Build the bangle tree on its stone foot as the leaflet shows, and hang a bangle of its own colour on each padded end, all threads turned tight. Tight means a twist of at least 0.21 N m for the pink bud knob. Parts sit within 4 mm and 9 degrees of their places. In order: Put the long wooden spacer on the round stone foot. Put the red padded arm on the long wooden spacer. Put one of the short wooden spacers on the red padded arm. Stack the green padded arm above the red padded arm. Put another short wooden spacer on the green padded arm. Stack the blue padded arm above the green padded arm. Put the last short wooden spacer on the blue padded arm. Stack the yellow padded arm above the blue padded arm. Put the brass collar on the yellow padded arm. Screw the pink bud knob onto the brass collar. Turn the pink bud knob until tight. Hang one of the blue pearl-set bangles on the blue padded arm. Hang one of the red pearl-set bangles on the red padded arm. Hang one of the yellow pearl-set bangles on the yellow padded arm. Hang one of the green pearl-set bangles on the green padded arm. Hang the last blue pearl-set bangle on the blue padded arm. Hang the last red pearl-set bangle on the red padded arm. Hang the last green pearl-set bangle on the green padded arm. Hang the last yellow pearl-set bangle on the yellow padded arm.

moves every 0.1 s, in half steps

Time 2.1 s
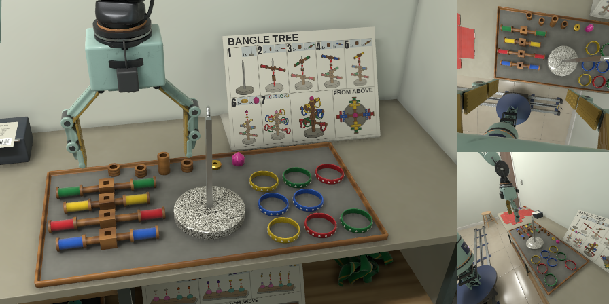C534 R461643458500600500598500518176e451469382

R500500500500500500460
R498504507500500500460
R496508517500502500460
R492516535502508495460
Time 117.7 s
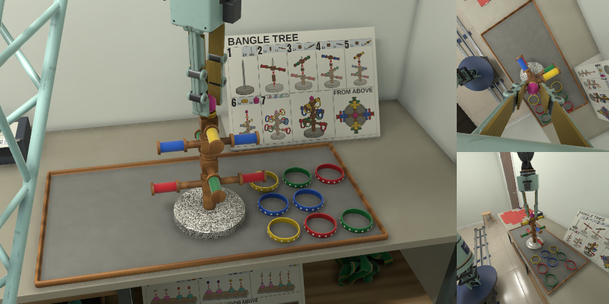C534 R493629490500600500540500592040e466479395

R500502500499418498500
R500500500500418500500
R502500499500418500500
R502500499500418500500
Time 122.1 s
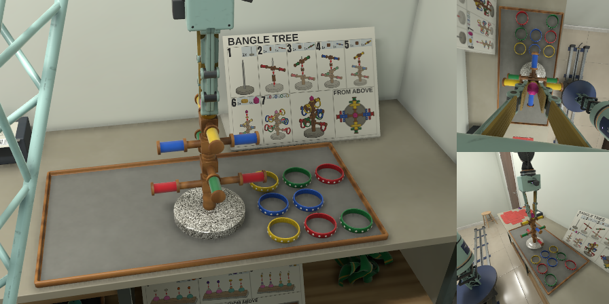C534 R493629490500600500514500401029e466479395

R500502500500580500500
R500502500500580500500
R498502501500580500500
R498502501500582500500
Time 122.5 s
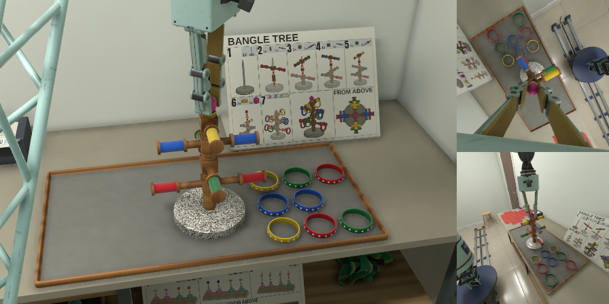C534 R493629490500600500449500414029e466479395

R500502500500580500500
R500502500500580500500
R500502500500582500500
R498502501500582500500
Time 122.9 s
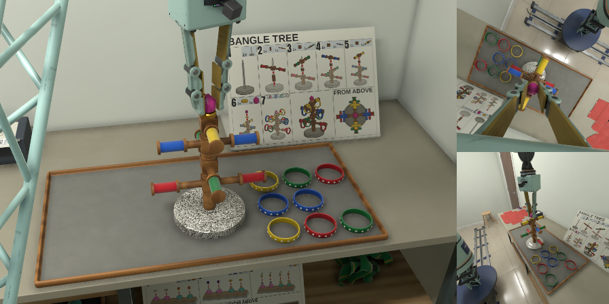C534 R493629490500600500413500451029e466479395

R500502500500580500500
R500502500502578499500
R500502500500558500500
hold
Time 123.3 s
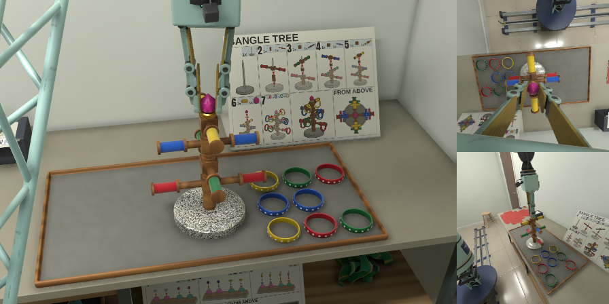C534 R493629490500600500400500505029e466479395

hold
R500502500500500500500
hold
R500502500500500500511
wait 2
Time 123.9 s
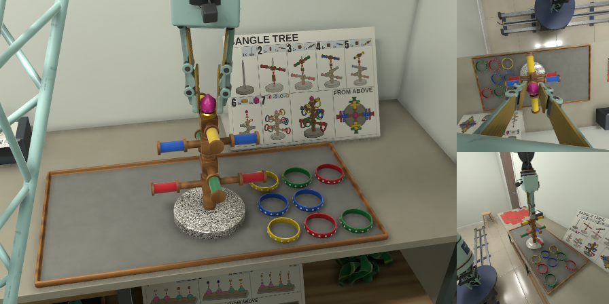C534 R493629490500600500400500505034e466479395

hold
R500498500500498500500
R500498500500474500500
R500500500500442500500
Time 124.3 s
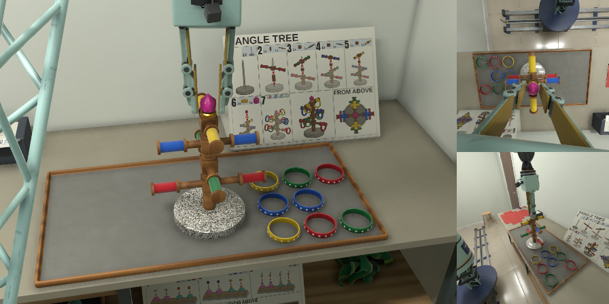C534 R493629490500600500400500492040e466479395

R500500500500424500500
R500500500500418500500
R500500500500416500500
R500500500500418500500
